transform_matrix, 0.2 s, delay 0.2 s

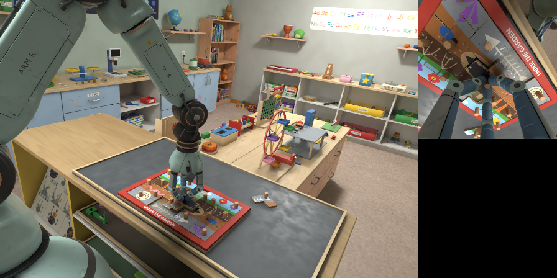R -132 -420 53, 1 0 -100, 95 31 0, 6, tips 0 -11 146, 10 5 146, -10 6 146. Base. Camera -556 89 511, 53 -76 -39, -80 -60 8
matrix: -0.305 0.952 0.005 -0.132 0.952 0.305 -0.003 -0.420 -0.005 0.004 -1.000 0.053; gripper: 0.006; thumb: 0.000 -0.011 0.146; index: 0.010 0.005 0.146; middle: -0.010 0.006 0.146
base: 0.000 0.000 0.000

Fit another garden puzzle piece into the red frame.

matrix: -0.296 0.955 -0.002 -0.135 0.955 0.296 -0.009 -0.419 -0.008 -0.004 -1.000 0.052; gripper: 0.000; thumb: 0.000 -0.001 0.140; index: -0.005 -0.002 0.137; middle: 0.006 -0.002 0.136
